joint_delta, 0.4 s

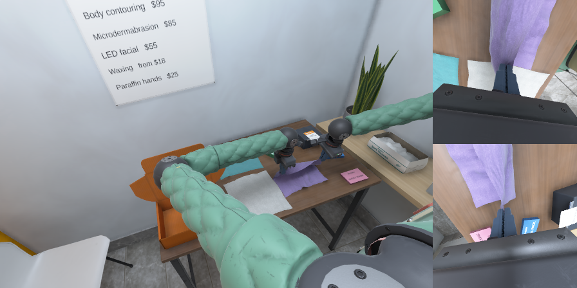R joints 73 66 -101 125 56 -69 -16, 607 -328 103, 20 -3 -98, 97 -12 20, 2. L joints 71 18 -97 102 69 -81 -10, 639 -119 87, 0 0 -100, -99 12 0, 1. Torso joints 811. Base. Camera 100 354 856, 74 -22 -64, -38 -92 -12

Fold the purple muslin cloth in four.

R462512489538384518566503 L487505490516481505515499 B500500500
